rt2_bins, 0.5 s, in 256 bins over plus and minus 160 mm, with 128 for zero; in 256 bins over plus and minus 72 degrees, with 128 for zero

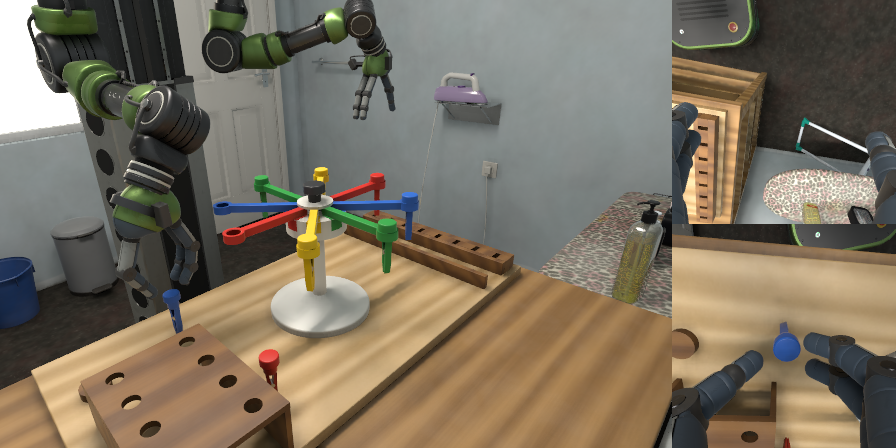R 326 -337 118, 0 4 -100, 10 99 4, 32, tips 0 -25 145, 12 24 147, -12 24 147. L 329 382 260, 0 0 -100, 17 99 0, 126, tips 0 75 145, 12 -74 147, -12 -74 147. Base. Camera 836 -678 449, -48 78 -41, 86 51 -3

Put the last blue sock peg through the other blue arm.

0 128 129 112 128 128 128 191 128 128 128 128 128 128 128 128 128 128 128 128 128 128 128 0 128 128 128 128 128 128 128 128 128 128 128 128
